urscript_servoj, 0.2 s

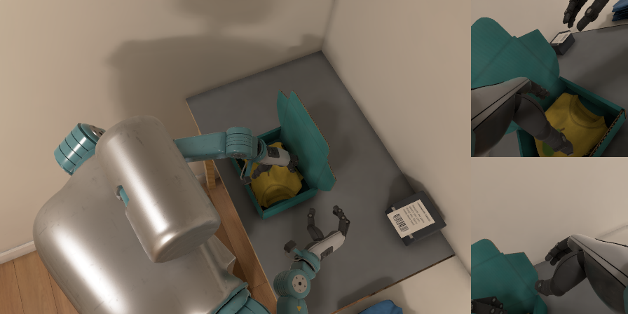R joints -10 40 -29 131 -40 -40 141, 429 -164 182, 65 69 -32, 74 -67 7, 45, tips 15 16 124, 21 76 125, 4 77 125. L joints 28 12 -42 112 15 -84 17, 440 26 113, -1 0 -100, -86 52 1, 96, tips 15 12 123, 21 -104 125, 4 -106 125. Torso joints 345. Base. Camera 15 -260 1254, 30 32 -90, 73 -69 0
servoj([-0.1702, 0.6897, -0.5097, 2.2871, -0.6944, -0.6948, 2.4676]) # right
rq_move(135) # right
set_thumb([0.015, 0.016, 0.124]) # right
set_index([0.021, 0.076, 0.125]) # right
set_middle([0.004, 0.077, 0.125]) # right
servoj([0.4889, 0.2080, -0.7260, 1.9543, 0.2690, -1.4673, 0.3053]) # left
rq_move(0) # left
set_thumb([0.015, 0.012, 0.123]) # left
set_index([0.021, -0.104, 0.125]) # left
set_middle([0.004, -0.106, 0.125]) # left
set_torso([0.345])
set_base([0.000, 0.000, 0.0000])

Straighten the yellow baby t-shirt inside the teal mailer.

servoj([-0.1797, 0.6378, -0.4924, 2.2719, -0.7121, -0.6984, 2.5080]) # right
set_middle([0.004, 0.076, 0.125]) # right
servoj([0.4970, 0.2069, -0.7673, 1.9517, 0.2233, -1.4717, 0.3823]) # left
set_index([0.021, -0.105, 0.124]) # left
set_middle([0.004, -0.105, 0.125]) # left
set_base([0.000, 0.000, 0.0005])
